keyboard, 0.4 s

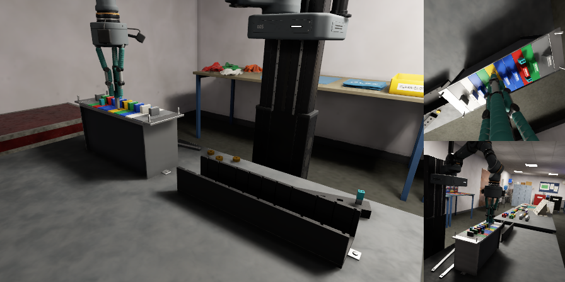R -296 166 848, 1 100 0, -92 0 40, 14. Base. Camera 408, 1 36 93, 100 -2 0

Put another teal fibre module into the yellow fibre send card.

> d1 f14 x3
